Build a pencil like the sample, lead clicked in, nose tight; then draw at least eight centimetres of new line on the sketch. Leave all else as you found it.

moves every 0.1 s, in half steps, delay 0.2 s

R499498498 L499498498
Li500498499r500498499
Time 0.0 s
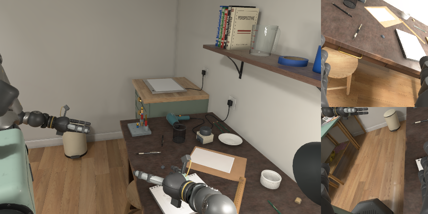C522 R501627408441525577579538548126t500425645i523574647m500574647r477574647e510640292 L411640505593531520531463412126t500576645i523426647m500426647r477426647e335547468

Li500490495r500490495
Li500486493r500486493
Li500480489r500480489
Li500485491r500485491
Li500487491r500487491
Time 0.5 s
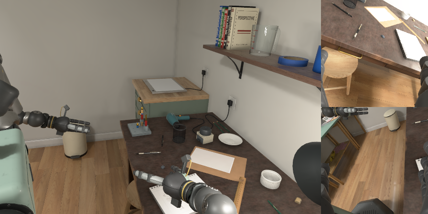C522 R501627408441525577579538548126t500425645i523574647m500574647r477574647e510640292 L411640505593531520531463412126t500576645i523416642m500426647r477416642e335547468

Li500491493r500491493
hold
Li500497497r500497497
Lt500496500m500504500
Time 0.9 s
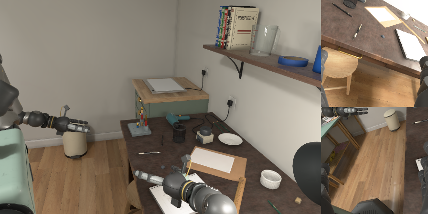C522 R501627408441525577579538548126t500425645i523574647m500574647r477574647e510640292 L411640505593531520531463412126t500576645i523399631m500426647r477399631e335547468

Lt500493500m500508500
Lt500490500m500510500
Lt500489500m500510500
Lt500491500m500510500
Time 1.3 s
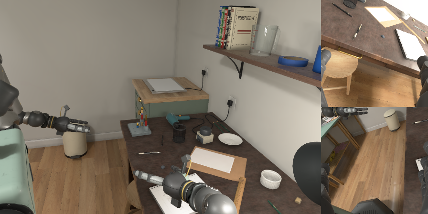C522 R501627408441525577579538548126t500425645i523574647m500574647r477574647e510640292 L411640505593531520531463412121t500571645i523401632m500432647r477401632e335547468

Lt500492500m500511500
Lt500494500m500511500
Lt500494500m500511500
Lt500494499m500511497
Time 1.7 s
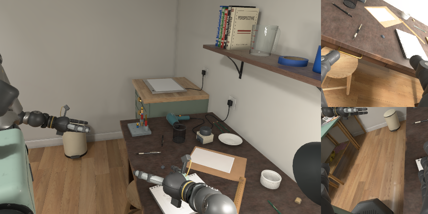C522 R501627408441525577579538548126t500425645i523574647m500574647r477574647e510640292 L411640505593531520531463412098t500560646i523401632m500445647r477401632e335547468

Lt500493499m500511493
Lt500492499m500511489
Lt500491499m500510486
Lt500491496m500510490
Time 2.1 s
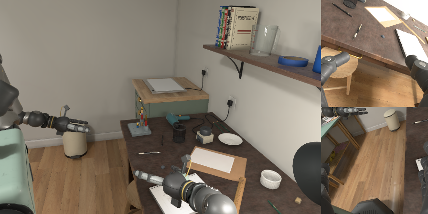C522 R501627408441525577579538548126t500425645i523574647m500574647r477574647e510640292 L411640505593531520531463412076t500553645i523401632m500459642r477401632e335547468

Lt500490493m500510495
Lt500491490m500511498
Lt500491488m500505500
Lt500491490m500505500
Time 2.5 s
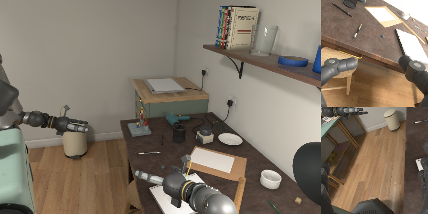C522 R501627408441525577579538548126t500425645i523574647m500574647r477574647e510640292 L411640505593531520531463412052t500542641i523401632m500472631r477401632e335547468

Lt500491494m500504500
Lt500492497m500504500
Lt500493500
Lt500494500
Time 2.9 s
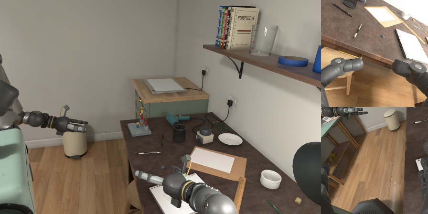C522 R501627408441525577579538548126t500425645i523574647m500574647r477574647e510640292 L411640505593531520531463412035t500531629i523401632m500478631r477401632e335547468

Lt500494501
Lt500496500
Lt500501500m500501500
Lt500498498i500498498m500507497r500498498
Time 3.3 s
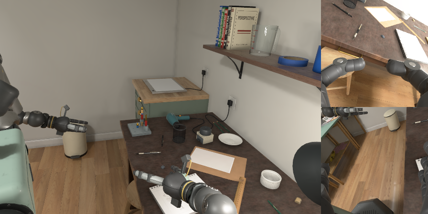C522 R501627408441525577579538548126t500425645i523574647m500574647r477574647e510640292 L411640505593531520531463412026t500524629i523401632m500480631r477401632e335547468

Lt500499500i500496497m500501500r500496497
Lt500498499m500502499
Lt500498500m500497501
Lt500499500
hold
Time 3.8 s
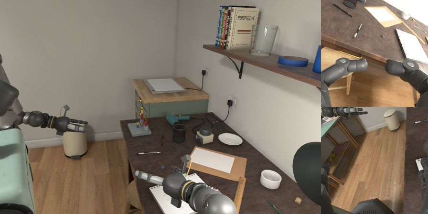C522 R501627408441525577579538548126t500425645i523574647m500574647r477574647e510640292 L411640505593531520531463412022t500522629i523399631m500483630r477399631e335547468

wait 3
L498496496
hold
L498498496
hold
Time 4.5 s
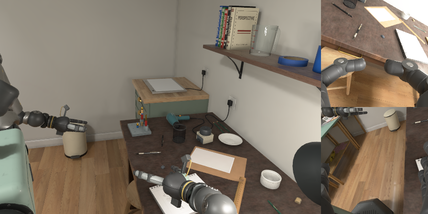C522 R501627408441525577579538548126t500425645i523574647m500574647r477574647e510640292 L411640504593531520531463412023t500522629i523397629m500481630r477397629e335547468

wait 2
R498494496 L499494498
R498488496e500488500 L499486498e500488500
R499480498e500480500 L498478496e499480503
R499472498e501472502 L498472496e500474504
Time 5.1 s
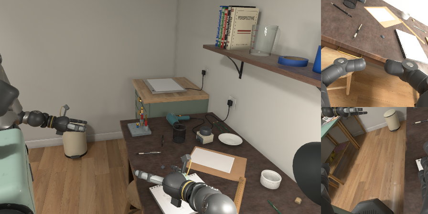C522 R501626408441525577579538548126t500425645i523574647m500574647r477574647e510639292 L411639504593531520531463412023t500522629i523397629m500481630r477397629e335547468

R499466498e501468502 L499466498e502468504
R499460498e501460502 L499458498e501462502
R499454498e501456502 L497452499e501456497
R498448496e504454503 L498448496e502452495
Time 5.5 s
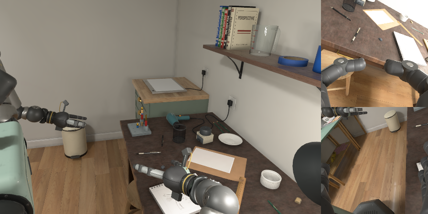C522 R501620408441525577579538548126t500425645i523574647m500574647r477574647e510634292 L411632504593531520531463412023t500522629i523397629m500481630r477397629e335541468

R498446496e502454504 L499448498e502452495
R497454499e501458502 L499454498e500458500
R497458499e501460502 L499458498e501460502
R499456498e501458502 L499456498e501460502
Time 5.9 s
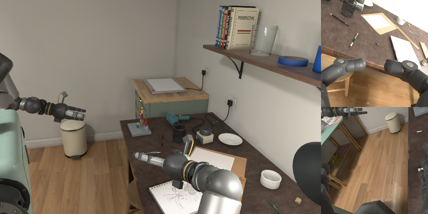C522 R501608408441525577579538548126t500425645i523574647m500574647r477574647e510624292 L411621504593531520531463412023t500522629i523397629m500481630r477397629e336530467

R499456498e501456502 L498456496e501458502
R498456496e500458500 L498456496e501458502
R498458496e500458500 L499458498e499460503
R498458496e500458500 L499456498e501460502
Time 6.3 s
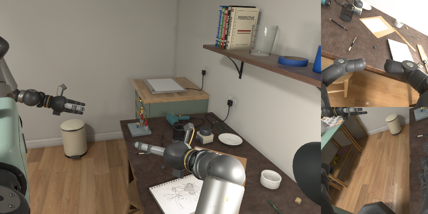C522 R501599408441525577579538548126t500425645i523574647m500574647r477574647e510614292 L411612504593531520531463412023t500522629i523397629m500481630r477397629e336521467

R499460498e501460502 L499458498e501462502
R499460498e501460502 L498460496e499462503
R499458498e501458502 L498458496e501460502
R499456498e501458502 L499456498e501460502
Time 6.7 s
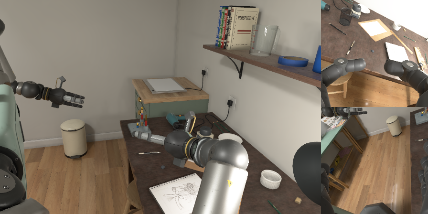C522 R501590408441525577579538548126t500425645i523574647m500574647r477574647e510605292 L411603504593531520531463412023t500522629i523397629m500481630r477397629e336512467

R498460496e500460500 L499460498e499462503
R498456496e501458502 L499456498e500460500
R498458496e501460502 L496458497e501460502
R499456498e501458502 L498454496e503458501
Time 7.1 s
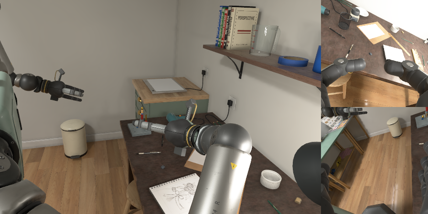C522 R501581408441525577579538548126t500425645i523574647m500574647r477574647e510596292 L411594504593531520531463412023t500522629i523397629m500481630r477397629e335503467

R499458498e501458502 L499458498e501460502
R498458496e501460502 L499458498e501462502
R498460496e500460500 L498460496e499462503
R497458499e501458502 L498458496e499460503
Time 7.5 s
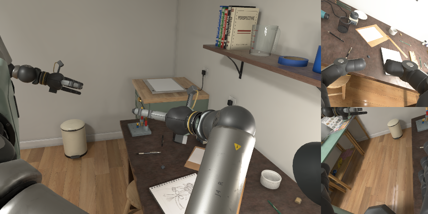C522 R501572408441525577579538548126t500425645i523574647m500574647r477574647e510587292 L411585504593531520531463412023t500522629i523397629m500481630r477397629e336493467

R497456499e501458502 L499456498e500458500
R498456496e501458502 L499456498e502460499
R498458496e501460502 L499456498e501460502
R498458496e501458502 L498458496e502460504
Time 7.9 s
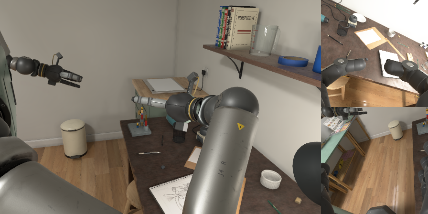C522 R501563408441525577579538548126t500425645i523574647m500574647r477574647e510578292 L411576504593531520531463412023t500522629i523397629m500481630r477397629e335484467

R499460498e501458502 L498460496e502462504
R499458498e501458502 L498458496e501460502
R498458496e501460502 L499458498e499460503
R498458496e500460500 L497458499e499460503
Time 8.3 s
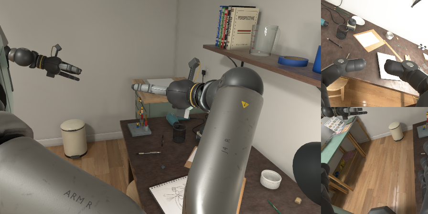C522 R501554408441525577579538548126t500425645i523574647m500574647r477574647e510569292 L411567504593531520531463412023t500522629i523397629m500481630r477397629e336475467

R498460496e500458500 L496460497e500462504
R498466496e500460500 L498466496e500466509
R499474498e498468501 L498474496e500474509
R499482498e500480500 L499480498e500482504
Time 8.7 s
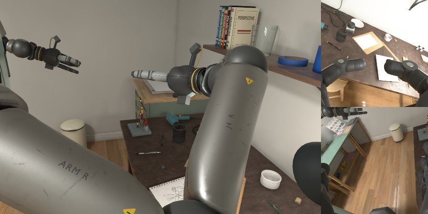C522 R501545408441525577579538548126t500425645i523574647m500574647r477574647e510560292 L411558504593531520531463412023t500522629i523397629m500481630r477397629e335467467

R499490498e501490502 L499488498e500490500
R498494496
hold
hold
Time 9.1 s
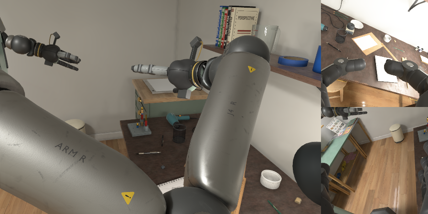C522 R501542408441525577579538548126t500425645i523574647m500574647r477574647e510555292 L411555504593531520531463412023t500522629i523397629m500481630r477397629e335462468

hold
B501503499
B502509497
B503518494
B505526491
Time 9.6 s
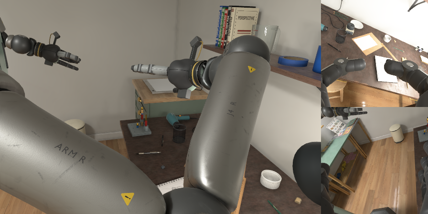C522 R501542408441525577579538548126t500425645i523574647m500574647r477574647e509555292 L411555505593531520531463412023t500522629i523397629m500481630r477397629e335462469

B507533488
B508539486
B510546483
B511551482
